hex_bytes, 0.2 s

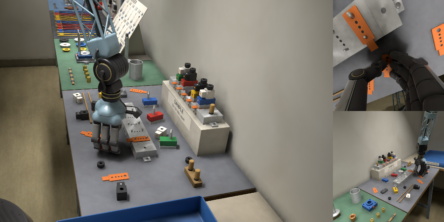R -134 657 954, 0 100 0, -24 0 -97, 7, tips 0 -17 176, 30 12 179, 0 13 178, -30 14 178. Camera 681, 4 47 88, 100 -9 0

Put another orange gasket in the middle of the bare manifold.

8018007D0800800800FFF800800800800800800800800800800800800
